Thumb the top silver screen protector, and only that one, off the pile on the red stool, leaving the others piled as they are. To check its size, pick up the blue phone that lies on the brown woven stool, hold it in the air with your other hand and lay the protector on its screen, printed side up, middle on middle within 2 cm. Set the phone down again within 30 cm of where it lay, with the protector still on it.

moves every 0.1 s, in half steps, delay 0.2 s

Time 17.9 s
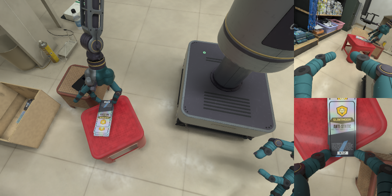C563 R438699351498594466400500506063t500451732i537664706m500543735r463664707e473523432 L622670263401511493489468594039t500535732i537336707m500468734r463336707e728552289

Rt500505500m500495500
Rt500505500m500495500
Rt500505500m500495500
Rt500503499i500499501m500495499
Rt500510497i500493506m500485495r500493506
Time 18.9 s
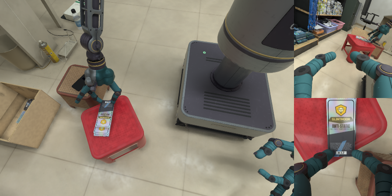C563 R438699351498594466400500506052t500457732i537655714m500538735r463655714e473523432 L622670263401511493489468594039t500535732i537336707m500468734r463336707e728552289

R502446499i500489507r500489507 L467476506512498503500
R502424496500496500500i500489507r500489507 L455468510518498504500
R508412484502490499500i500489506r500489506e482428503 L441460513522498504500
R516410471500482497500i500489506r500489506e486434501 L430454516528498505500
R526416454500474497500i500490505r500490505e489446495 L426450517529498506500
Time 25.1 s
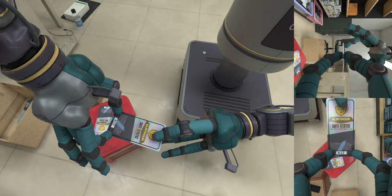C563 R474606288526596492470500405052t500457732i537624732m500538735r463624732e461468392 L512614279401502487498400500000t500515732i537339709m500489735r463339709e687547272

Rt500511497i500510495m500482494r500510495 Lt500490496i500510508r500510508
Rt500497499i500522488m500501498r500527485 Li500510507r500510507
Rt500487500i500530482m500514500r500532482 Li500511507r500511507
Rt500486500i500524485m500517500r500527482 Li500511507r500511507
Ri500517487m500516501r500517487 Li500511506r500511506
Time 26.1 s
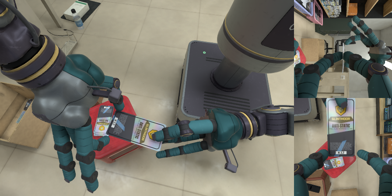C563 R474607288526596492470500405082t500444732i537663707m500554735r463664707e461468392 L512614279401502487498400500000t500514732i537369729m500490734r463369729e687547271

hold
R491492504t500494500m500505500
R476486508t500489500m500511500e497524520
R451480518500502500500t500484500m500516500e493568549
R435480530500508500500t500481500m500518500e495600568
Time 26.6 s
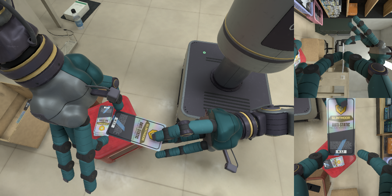C563 R472605288526596492470500405090t500440732i537664707m500558735r463664707e461469394 L512614279401502487498400500000t500514732i537375732m500490734r463375732e687547272

R432494542500520500500t500480500m500518500e500578569
R442512549500532500500t500480500m500518500 L500496500
R456524549500536500500t500479500m500518500
R468528548498538501500t500484500m500514500
R473530544498538501500
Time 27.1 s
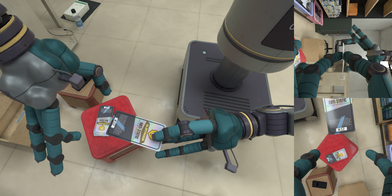C563 R456606298525596487451500413145t500412732i537664707m500585735r463664707e461483411 L512614278401502487498400500000t500514732i537375732m500490734r463375732e686547272

R474528543498536501500
R476528542498536501500t500499499
R476530545498536501500
R474528546498536501500
R476528545498536501500e512514541
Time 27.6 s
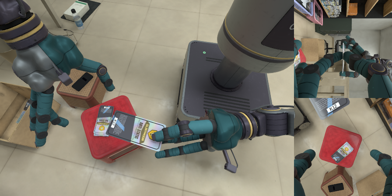C563 R447616311517596478421500438161t500404732i537664707m500593735r463664707e464483424 L512614278401502487498400500000t500514732i537375732m500490734r463375732e686547272

R476528542500536500500
R476530542500536500500
R473528541498536501500 L501496502
R476528542498536501500
R477528544500536503500
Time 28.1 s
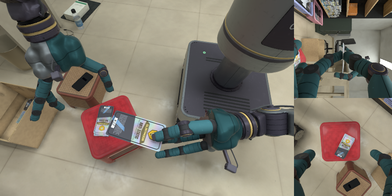C563 R439625321509596473405500470162t500403732i537664707m500593735r463664707e467485434 L512614279401502487498400500000t500514732i537375732m500490734r463375732e686547272

R476528542500536503500
R476528542498536501500e509512523
R473528541498536501500e510516525
R476528542500536503500
R475528540500536503500
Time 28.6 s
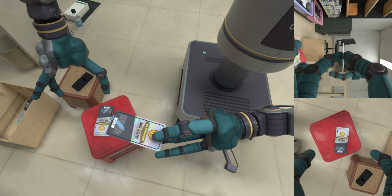C563 R433634331500596471400500501162t500403731i537664707m500593735r463664707e469486441 L512614279401502487498400500000t500514732i537375732m500490734r463375732e686547272

R476528542500536503500
R476528542500536503500e507520513
R476528539500536503500
R476530539500536503500
R475530540501536502500
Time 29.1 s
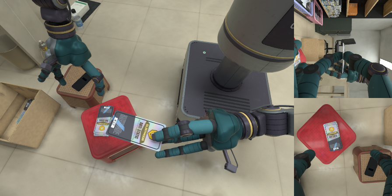C563 R424643343488596473408500539162t500403731i537664707m500594735r463664707e471489445 L512614279401502487498400500000t500514732i537375732m500490734r463375732e686546272

R475528540501536502500e509532516
R475528540500536503500e511536519
R476530539500536503500e513538518
R472524537500536503500e512538513
R475530540501536502500e511544509
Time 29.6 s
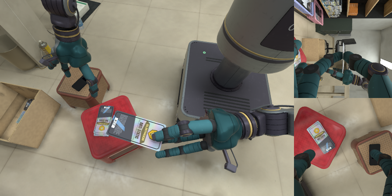C563 R417652354480596479427500568162t500403731i537664707m500594735r463664707e474497449 L512614278401502487498400500000t500514732i537375732m500490734r463375732e687547271

R473532541501536502500e512548506
R475528540501536504500e512546506
R476528539501536504500e511544505
R475530538501536504500e511548502
R472528537500536503500e510548497
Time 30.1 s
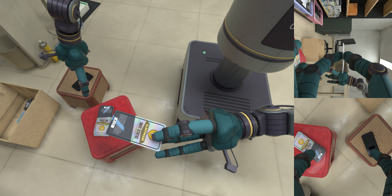C563 R410661364474596487452499588162t500403731i537664707m500594735r463664707e477507451 L512614279401502487498400500000t500514732i537375732m500490734r463375732e686547271

R474528539501536502500e511546495
R475530540502536503500e509544491
R474530539502536503500e509546489
R474530539502536503500
R474528539501536504500
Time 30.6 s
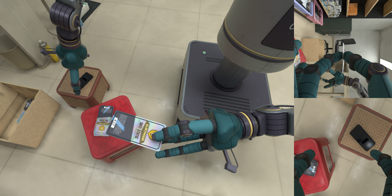C563 R402670375471596497486499599162t500403731i537664707m500594735r463664707e479519450 L512614279401502487498400500000t500514732i537375732m500490734r463375732e686547271

R472528537501536504500
R471528538502536503500
R472528537501536502500e505544472
R474528539502536503500
R474528539502536503500
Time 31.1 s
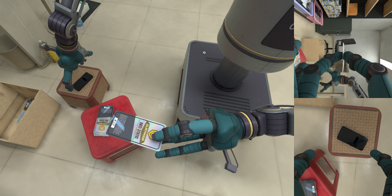C563 R394680387472596508525499597162t500403731i537664707m500594735r463664707e481528445 L512614278401502487498400500000t500514732i537375732m500490734r463375732e686547271

R472528537502536503500
R473526534502532503500
R478522531502528503500
R484512522501520504500
R491506514501512504500
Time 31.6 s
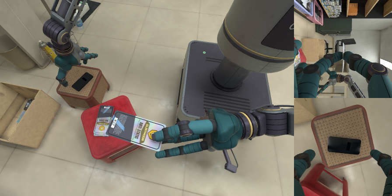C563 R387687395476596516551498586162t500403731i537664707m500594735r463664707e480537435 L512614279401502487498400500000t500514732i537375732m500490734r463375732e687547271

hold
R501498502502500503500
hold
hold
R502504499500500500500
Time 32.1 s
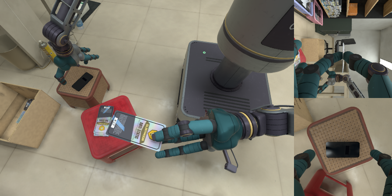C563 R386689397475595519556499583162t500403731i537664707m500594735r463664707e481538434 L512614278401502487498400500000t500514732i537375732m500490734r463375732e686547272

R503516498e507524483
R506538498
R508556501
R508564501500500503500
R506564501
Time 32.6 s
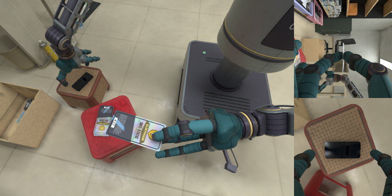C563 R387697397476595518556498583162t500403731i537664707m500594735r463664707e482545428 L512614279401502487498400500000t500514732i537375732m500490734r463375732e687547272

R504552502
R503540500
R500524500
R500512500
R503506500
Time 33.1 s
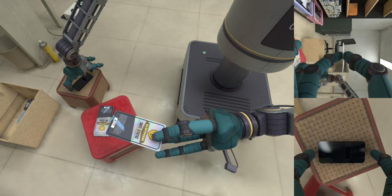C563 R387711397476595518556499583162t500403731i537664707m500594735r463664707e485554416 L512614278401502487498400500000t500514732i537375732m500490734r463375732e687547271

R501506502
hold
R501500502
Rt500501501m500499500 L501496502
hold
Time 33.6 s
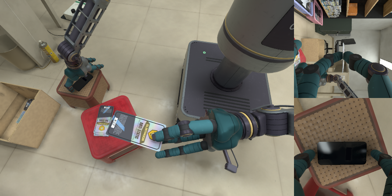C563 R387713397475595518556499583163t500403731i537664707m500594735r463664707e486555414 L512614279401502487498400500000t500514732i537375732m500490734r463375732e686547272

Rt500504501m500498500
R503494500t500510500m500492500
R504488502t500512500m500488500
R504486502m500488500
Rt500506500m500488500
Rt500504500m500488500
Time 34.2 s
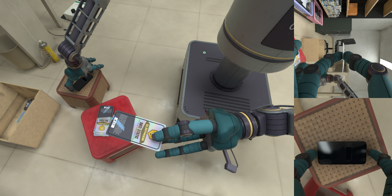C563 R388712398474595518556499583146t500412732i537664707m500586735r463664707e485554417 L512614279401502487498400500000t500514732i537375732m500490734r463375732e686547272

Rt500505500m500488500
Rt500507500m500488500
Rt500509500m500488500
Rt500510500m500495500
Rt500510500m500501500
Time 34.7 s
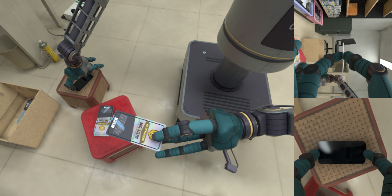C563 R388711397475595518556499583122t500418732i537664707m500569734r463664707e485554417 L512614278401502487498400500000t500514732i537375732m500490734r463375732e687547271

Rt500509500
Rt500509500m500502500
Rt500499500m500498500
Rt500508500i500497502m500481499r500497502
Rt500519498i500493506m500465495r500493506
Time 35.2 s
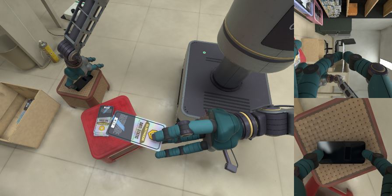C563 R388711397475595518556499583112t500429732i537664707m500570735r463664707e485554417 L512614278401502487498400500000t500514732i537375732m500490734r463375732e687547272

Rt500528497i500490508m500453491r500490508
Ri500490508r500490508
Ri500490508r500490508
Ri500490507r500490507
Ri500489507r500489507
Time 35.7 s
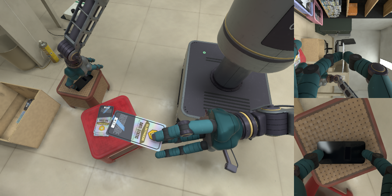C563 R388711397475595518556499583111t500428732i537652716m500568735r463652717e485554417 L512614279401502487498400500000t500514732i537375732m500490734r463375732e687547272

Ri500489507r500489507
Ri500489507r500489507
Ri500489506r500489506
Ri500490506r500490505
hold
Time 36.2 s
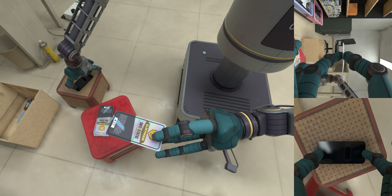C563 R388711397475595518556499583111t500428732i537638726m500568735r463637726e485554417 L512614279401502487498400500000t500514732i537375732m500490734r463375732e687547272

Ri500493503r500493503
Ri500497501r500494503
R500488500
R500478500i500497501
R501460502
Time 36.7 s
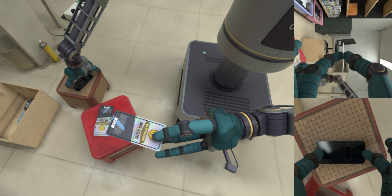C563 R388711397475595518556499583111t500428732i537627731m500568735r463625732e485554418 L512614278401502487498400500000t500514732i537375732m500490734r463375732e687547271

R501450502e493478535
R500454503e494482526
R501468502e495492511
Re497498500 Lt500489495i500501501m500515494r500501501
R503492500
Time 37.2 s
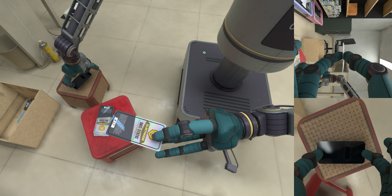C563 R388702397474595519556499583113t500426733i537624732m500567735r463624732e484548426 L512614278401502487498400500000t500514732i537375732m500490734r463375732e687547272

hold
hold
hold
Re488492484
Re479478481
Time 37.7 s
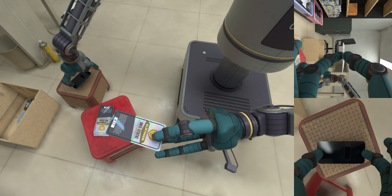C563 R388702397475595518556499583113t500426733i537624732m500567735r463624732e484547427 L512614279401502487498400500000t500514731i537376733m500489735r463376733e686547272

Re470468472
Re472470475
R503494500500502497500e471468467
R498490501e473470465
Re479476468
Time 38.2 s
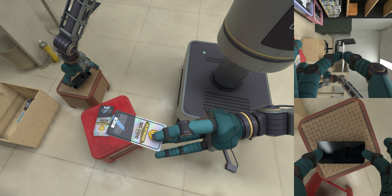C563 R388702397474595518557499582113t500426733i537624732m500567735r463624733e478540423 L512614279401502487498400500000t500514731i537376733m500489735r463376733e687547272

Re481478467
Re484480464
Re484482464
Re486484463
R501490502e488484467
